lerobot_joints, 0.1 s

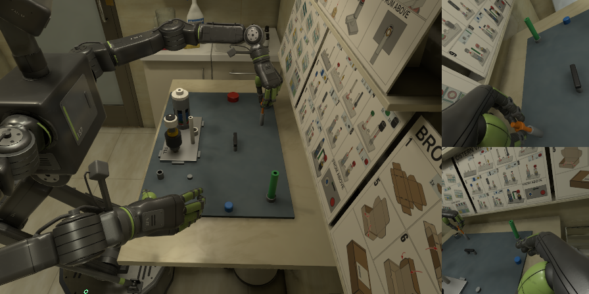R joints 74 98 -67 119 -48 41 -154, 402 -280 180, -1 82 -57, 100 1 -1, 96, tips 15 -12 123, 21 106 124, 4 106 125, -13 107 122, -28 104 102. L joints 99 30 -96 47 124 -68 -48, 647 193 111, 0 0 -100, -49 87 0, 10, tips 15 -32 124, 24 -57 126, 7 -58 125, -10 -40 60, -21 -40 54. Torso joints 342. Base. Camera 518 -675 674, -2 74 -67, 100 2 0
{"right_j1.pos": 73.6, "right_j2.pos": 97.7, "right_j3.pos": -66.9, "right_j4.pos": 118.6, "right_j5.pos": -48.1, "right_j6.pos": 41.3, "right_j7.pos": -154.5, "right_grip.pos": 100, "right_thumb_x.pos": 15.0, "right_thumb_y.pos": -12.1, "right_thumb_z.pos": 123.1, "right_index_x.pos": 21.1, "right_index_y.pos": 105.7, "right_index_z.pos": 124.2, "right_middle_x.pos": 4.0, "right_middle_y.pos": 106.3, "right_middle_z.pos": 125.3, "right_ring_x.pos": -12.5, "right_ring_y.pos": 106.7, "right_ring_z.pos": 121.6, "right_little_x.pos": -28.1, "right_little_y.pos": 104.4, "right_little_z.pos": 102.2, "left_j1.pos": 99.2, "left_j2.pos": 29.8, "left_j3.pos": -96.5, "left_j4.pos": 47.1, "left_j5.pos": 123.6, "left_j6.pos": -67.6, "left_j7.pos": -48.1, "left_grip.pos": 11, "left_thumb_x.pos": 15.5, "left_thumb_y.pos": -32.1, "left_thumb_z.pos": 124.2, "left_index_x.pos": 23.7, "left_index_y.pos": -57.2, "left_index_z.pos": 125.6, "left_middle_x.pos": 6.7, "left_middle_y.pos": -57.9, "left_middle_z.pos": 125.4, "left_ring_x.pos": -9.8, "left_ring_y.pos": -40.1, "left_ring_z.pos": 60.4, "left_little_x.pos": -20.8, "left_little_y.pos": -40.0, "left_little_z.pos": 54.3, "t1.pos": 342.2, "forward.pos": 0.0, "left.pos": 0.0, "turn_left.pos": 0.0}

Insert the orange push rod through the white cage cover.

{"right_j1.pos": 73.6, "right_j2.pos": 97.7, "right_j3.pos": -67.0, "right_j4.pos": 118.6, "right_j5.pos": -48.1, "right_j6.pos": 41.2, "right_j7.pos": -154.5, "right_grip.pos": 100, "right_thumb_x.pos": 14.9, "right_thumb_y.pos": -12.0, "right_thumb_z.pos": 123.1, "right_index_x.pos": 21.1, "right_index_y.pos": 105.6, "right_index_z.pos": 124.3, "right_middle_x.pos": 3.9, "right_middle_y.pos": 106.3, "right_middle_z.pos": 125.3, "right_ring_x.pos": -12.6, "right_ring_y.pos": 106.7, "right_ring_z.pos": 121.6, "right_little_x.pos": -28.2, "right_little_y.pos": 104.3, "right_little_z.pos": 102.2, "left_j1.pos": 104.4, "left_j2.pos": 31.9, "left_j3.pos": -98.4, "left_j4.pos": 52.0, "left_j5.pos": 124.8, "left_j6.pos": -69.1, "left_j7.pos": -44.3, "left_grip.pos": 0, "left_thumb_x.pos": 16.5, "left_thumb_y.pos": -42.4, "left_thumb_z.pos": 121.4, "left_index_x.pos": 22.8, "left_index_y.pos": -51.3, "left_index_z.pos": 123.6, "left_middle_x.pos": 6.3, "left_middle_y.pos": -53.1, "left_middle_z.pos": 123.4, "left_ring_x.pos": -9.9, "left_ring_y.pos": -40.6, "left_ring_z.pos": 57.7, "left_little_x.pos": -20.8, "left_little_y.pos": -39.9, "left_little_z.pos": 52.9, "t1.pos": 342.6, "forward.pos": 0.0, "left.pos": 0.0, "turn_left.pos": 0.0}
